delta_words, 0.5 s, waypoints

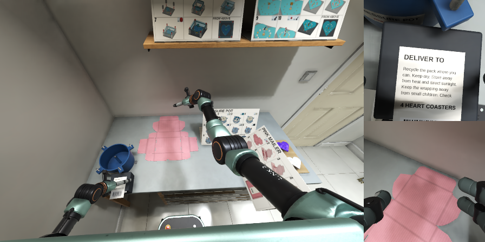R -11 549 655, -50 66 56, 80 11 59, 72, tips 0 -46 146, 12 44 147, -12 44 146. L -387 789 209, 0 91 42, 98 -7 16, 126, tips 0 74 146, 12 -73 147, -12 -73 147. Base. Head -3 48. Camera 1676, 0 75 67, 100 0 0

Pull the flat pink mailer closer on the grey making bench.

R left 1 open 1t500500500m500500500 L right 31 up 85 away 42 tipaway 2 cw 2 tipleft 2 close 23t500487499i500517499m500515499 B500500500
